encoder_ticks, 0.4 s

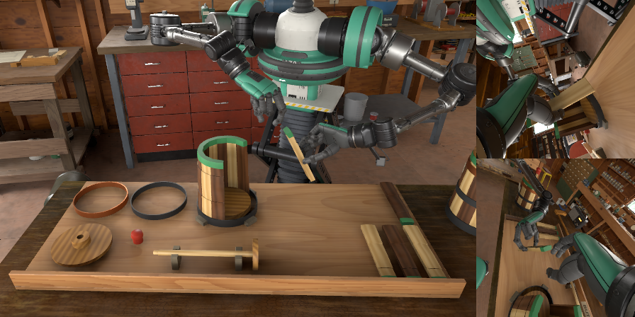R joints 103 35 -91 101 115 -50 -22, 448 55 1042, -5 15 -99, 13 98 14, 32, tips 15 24 125, 24 70 126, 6 70 125, -10 40 66, -21 39 60. L joints 17 74 -29 117 137 -54 -157, 397 143 923, 58 -67 -47, 75 66 -2, 29, tips 15 -25 124, 24 -69 125, 6 -69 125, -10 -43 56, -22 -41 51. Torso joints 255. Base. Camera 1251 368 1440, -76 -38 -52, -45 90 -1
3222,2449,1018,3198,3355,1475,1800,32,15,24,125,24,70,126,6,70,125,-10,40,66,-21,39,60,2238,2889,1717,3382,3608,1433,266,29,15,-25,124,24,-69,125,6,-69,125,-10,-43,56,-22,-41,51,255,0,0,2048

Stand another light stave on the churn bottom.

3073,2297,1157,2921,3585,1204,1282,32,15,24,125,23,71,126,6,71,125,-10,40,66,-21,39,60,2241,2877,1717,3376,3601,1425,250,14,17,-47,118,22,-56,122,6,-58,121,-10,-43,56,-21,-41,51,256,0,0,2048
